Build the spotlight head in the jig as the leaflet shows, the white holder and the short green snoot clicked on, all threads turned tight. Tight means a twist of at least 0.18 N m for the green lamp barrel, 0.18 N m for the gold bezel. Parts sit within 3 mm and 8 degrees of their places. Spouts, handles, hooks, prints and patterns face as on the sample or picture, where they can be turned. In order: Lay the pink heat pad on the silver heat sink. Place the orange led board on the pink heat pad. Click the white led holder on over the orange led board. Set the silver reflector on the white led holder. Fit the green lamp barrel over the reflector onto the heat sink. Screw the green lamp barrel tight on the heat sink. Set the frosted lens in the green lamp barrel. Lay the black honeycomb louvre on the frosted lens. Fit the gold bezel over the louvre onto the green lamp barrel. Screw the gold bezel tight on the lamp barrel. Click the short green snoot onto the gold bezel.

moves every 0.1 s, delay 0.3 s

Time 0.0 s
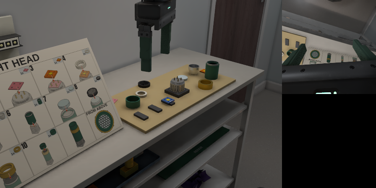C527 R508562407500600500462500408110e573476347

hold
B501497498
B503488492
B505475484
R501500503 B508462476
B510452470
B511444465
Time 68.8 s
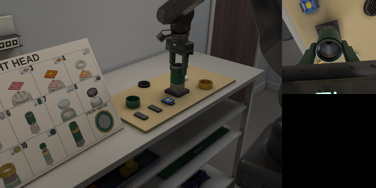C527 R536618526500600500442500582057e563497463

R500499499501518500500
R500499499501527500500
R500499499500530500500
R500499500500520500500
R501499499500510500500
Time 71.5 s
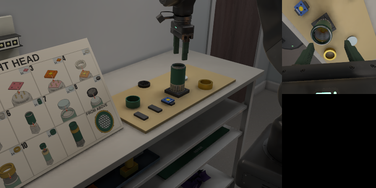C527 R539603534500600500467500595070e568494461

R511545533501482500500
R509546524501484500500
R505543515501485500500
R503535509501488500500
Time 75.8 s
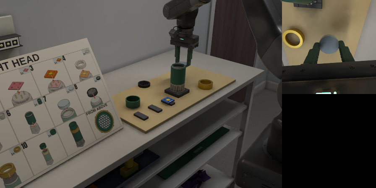C527 R544618555500600501417499556044e566509480

R488483456499483500500
R489495460500485500500
R492505470500488500500
R495510482499492500500
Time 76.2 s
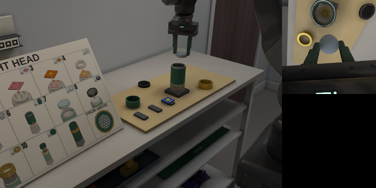C527 R540603539500600501406499534044e568496465

R498510492499495500500
R500505498
hold
hold
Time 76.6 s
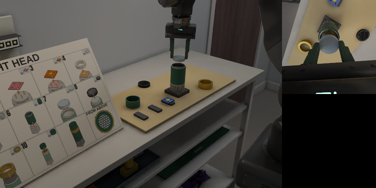C527 R536604527500600500401500516044e568492458

hold
R501503499
R501506499
R501507499
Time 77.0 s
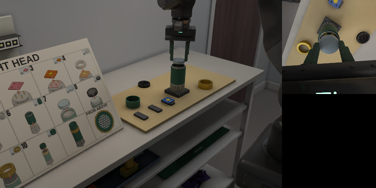C527 R536605526500600500401500514044e568493458

R500506499501500499500
R500506499
R500506498500500500500
hold
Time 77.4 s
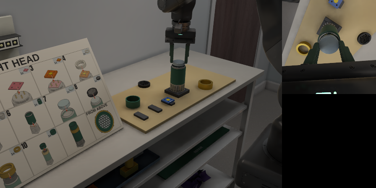C527 R536608526500600500401500514044e567493459

hold
hold
R500500499500500500527
hold
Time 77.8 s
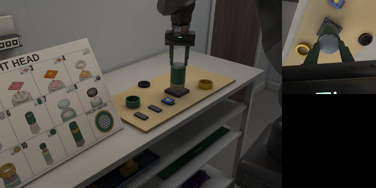C527 R536610526500600500401500514044e566494460

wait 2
R501499499
hold
R500493500
R499484500
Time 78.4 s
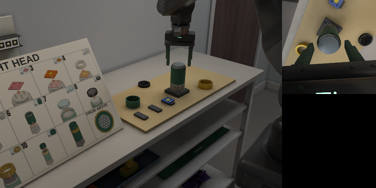C527 R536610526500600500401500514071e566494460

R491478503500499500500
R479478510500498500500
R466489517500497500500
R459506520500496500500
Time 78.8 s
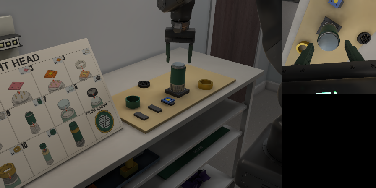C527 R536606527500600500401500514071e567493459

R457520521500495500500
R459529520501495501500
R464535518501495501500
R469541515500495501500
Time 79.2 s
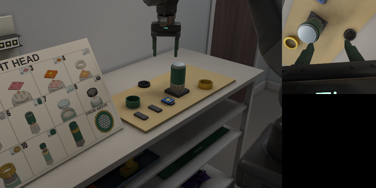C527 R521604534501600500400501509071e561498462

R476543512500495501500
R485540507501496501500
R492532503501497500500
R496523501501498500500
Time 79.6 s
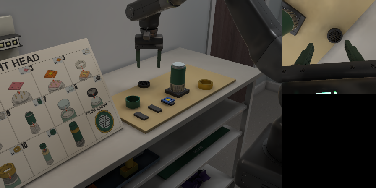C527 R506620542500600500400500502071e548513472

R499514500
R500505499500499501500
hold
R501498499500500500500
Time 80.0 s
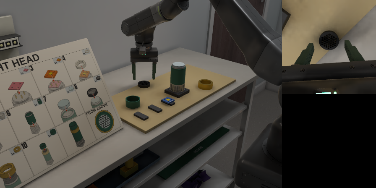C527 R502633543500600500400500498071e542522477

hold
R501503499
R501511500
R501514500
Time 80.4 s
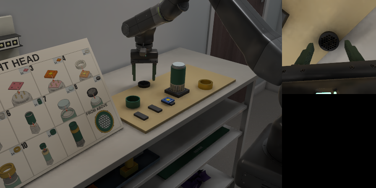C527 R502634543500600500400500497071e542523477

R500512499
R500507499
hold
hold
